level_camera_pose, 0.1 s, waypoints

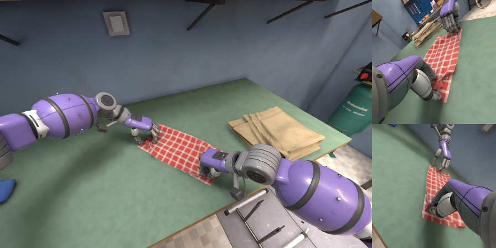R 72 472 267, -7 99 8, -71 -11 70, 0, tips 15 42 123, 21 55 126, 4 56 125, -13 50 122. L -162 473 422, 8 100 1, -98 8 -16, 39, tips 13 -17 125, 21 -71 125, 4 -71 125, -13 -72 121. Base. Head 8 42. Camera 495, 0 67 74, 100 0 0
R518618317493599508429489570000t500500500i500500500m500500500r500500500 L460618355508600501402508484039t500500500i500500500m500500500r500500500 B500500500 E500500

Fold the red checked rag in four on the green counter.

R518618317493599507430490570000t502512494i499490496m500496498r500500499 L461617354496600500401496487035t501496499m500501500 E499499
